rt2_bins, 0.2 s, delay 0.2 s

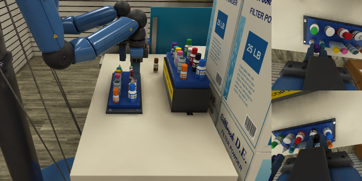R 424 -43 130, 0 -1 -100, -21 -98 1, 22. L 399 152 131, 0 0 -100, -23 -97 0, 22. Base. Camera 235 -916 566, 18 85 -50, 98 -20 1

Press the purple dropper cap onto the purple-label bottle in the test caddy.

0 127 131 127 128 128 128 254 127 131 125 129 129 130 254 128 128 128
